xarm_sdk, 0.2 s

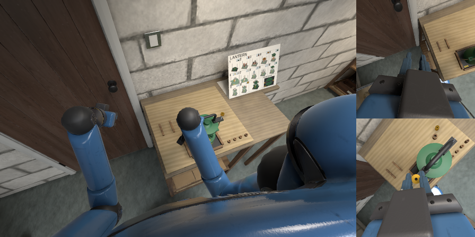R 438 -229 278, 42 -32 -85, -62 -79 0, 22. L 532 95 369, 60 -16 -79, -47 -87 -18, 24. Base. Camera 97 -26 885, 52 -20 -83, -36 -93 0
right.set_servo_cartesian([438.3, -229.2, 277.7, -179.7, -31.8, -38.2])
right.set_gripper_position(203)
left.set_servo_cartesian([532.0, 95.0, 368.5, -167.3, -36.4, -36.0])
left.set_gripper_position(218)
base.move(0.0, 0.0, 0.0)

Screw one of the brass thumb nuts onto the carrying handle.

right.set_servo_cartesian([438.1, -230.1, 263.4, -179.7, -31.8, -38.2])
right.set_gripper_position(159)
